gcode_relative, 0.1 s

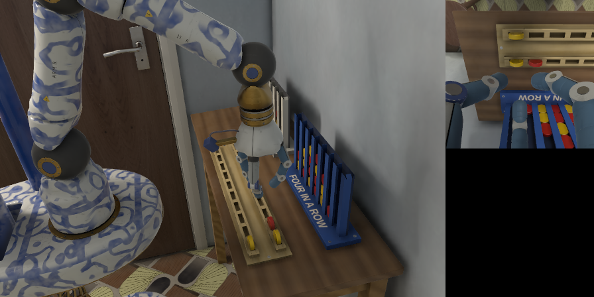R 443 -128 932, 2 0 -100, 50 87 0, 31, tips 0 -24 147, 20 12 146, -20 12 147. Base. Camera 287 -728 1425, 12 83 -54, 98 -20 -9

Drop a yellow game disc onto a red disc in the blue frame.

G91 G1 X-10.1 Y-1.7 Z-19.3 A0.0 B0.0 C0.0 S31.4
